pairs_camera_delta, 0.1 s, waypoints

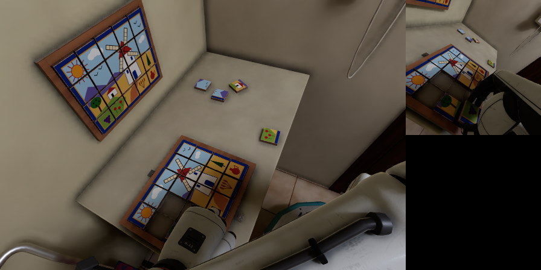R -14 252 493, 7 59 80, 47 -73 50, 50, tips 21 31 177, 34 101 178, 9 103 177, -15 61 79, -31 60 72. Base. Camera 1437, -8 -60 -79

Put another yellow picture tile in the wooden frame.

position x=-1 y=+4 z=+0 rotation rx=-0.9 ry=+0.0 rz=-0.1 grip=-14 thumb thumb_x=+2 thumb_y=+17 thumb_z=-3 index index_x=-1 index_y=-10 index_z=-2 middle middle_x=+0 middle_y=-6 middle_z=-2 ring ring_x=+0 ring_y=+1 ring_z=+0 little little_x=+1 little_y=-1 little_z=+1 | base forward=+1 left=+1 turn_left=+0.0
